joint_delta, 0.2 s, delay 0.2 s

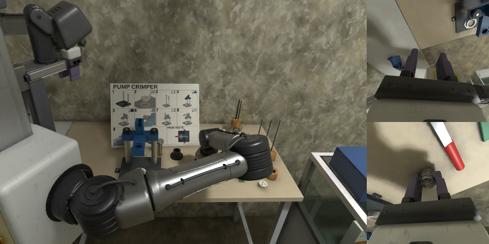R joints 101 45 -125 93 97 -62 44, 552 -300 30, 0 0 -100, 0 -100 0, 31. L joints 142 45 -109 115 130 -94 64, 385 200 399, 0 0 -100, 0 -100 0, 42. Torso joints 254. Base. Camera -232 -535 763, 78 35 -52, 44 -90 6

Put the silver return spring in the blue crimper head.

R550510522552515449535470 B500500500
